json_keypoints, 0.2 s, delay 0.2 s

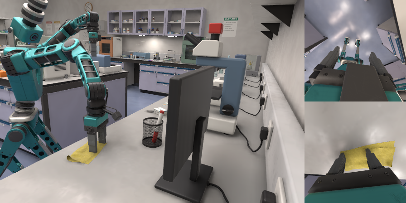R 394 -602 14, 1 1 -100, -51 -86 -1, 62. L 410 -11 316, 0 0 -100, 0 -100 0, 94. Camera 363 -1320 388, 31 91 -27, 95 -30 5
{"right": {"points": [392.7, -602.7, 134.1, 415.0, -566.4, 14.7, 373.4, -636.8, 13.5]}, "left": {"points": [409.6, -10.8, 436.4, 409.8, -68.0, 316.5, 409.6, 46.0, 316.4]}}

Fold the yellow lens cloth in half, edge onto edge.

{"right": {"points": [397.9, -594.6, 132.2, 423.3, -551.4, 13.0, 374.4, -634.3, 11.4]}, "left": {"points": [409.9, -11.2, 436.3, 410.0, -68.3, 316.4, 409.8, 45.7, 316.3]}}
